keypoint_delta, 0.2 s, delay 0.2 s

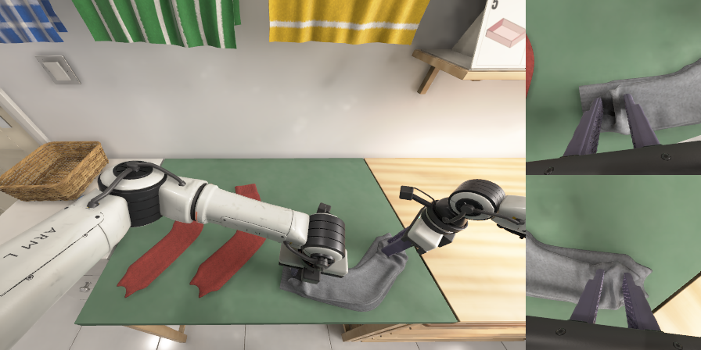R 370 538 247, -9 99 11, 75 0 66, 30. L 105 538 179, 4 99 13, 98 -1 -20, 34. Base. Head 0 45. Camera 1342, 0 71 71, 100 0 0

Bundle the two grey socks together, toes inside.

R509500508482501485516501515 L489500503517500495481501503 B500500500 E499499
